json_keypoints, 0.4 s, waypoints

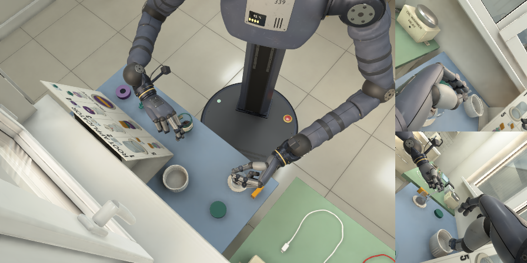R 430 -201 172, 44 37 -82, 37 76 54, 60, tips 15 9 125, 23 85 126, 7 84 125, -10 40 66, -21 39 60. L 489 29 126, 20 -97 -11, -96 -21 17, 0, tips 15 -41 124, 24 -53 126, 6 -53 125, -10 -43 56, -22 -42 51. Base. Camera 809 60 1144, -38 -17 -91, -31 95 -5
{"right": {"points": [377.4, -245.3, 270.1, 414.9, -231.7, 150.0, 444.9, -171.0, 193.0], "thumb": [14.8, 9.4, 124.5], "index": [23.5, 84.9, 125.6], "middle": [6.5, 84.3, 125.1], "ring": [-9.8, 40.1, 65.9], "little": [-21.5, 39.1, 59.7]}, "left": {"points": [465.0, 145.5, 139.1, 478.9, 26.4, 127.5, 498.1, 30.7, 124.1], "thumb": [15.0, -40.9, 124.0], "index": [23.9, -52.5, 125.7], "middle": [6.4, -52.6, 125.2], "ring": [-10.2, -42.7, 56.0], "little": [-22.0, -41.8, 50.8]}, "base": [0.0, 0.0, 0.000]}

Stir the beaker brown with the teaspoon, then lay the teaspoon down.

{"right": {"points": [377.1, -245.0, 270.2, 414.6, -231.5, 150.1, 444.6, -170.5, 193.4], "thumb": [14.9, 8.8, 124.5], "index": [23.5, 84.7, 125.6], "middle": [6.5, 84.5, 125.1], "little": [-21.3, 39.1, 59.8]}, "left": {"points": [451.4, 152.6, 139.2, 465.2, 33.5, 127.4, 484.6, 37.8, 123.9], "thumb": [16.5, -53.9, 119.1], "index": [22.4, -46.8, 123.5], "middle": [5.7, -45.3, 121.4], "ring": [-10.6, -42.2, 55.8], "little": [-21.3, -41.0, 51.4]}, "base": [0.0, 0.0, 0.001]}
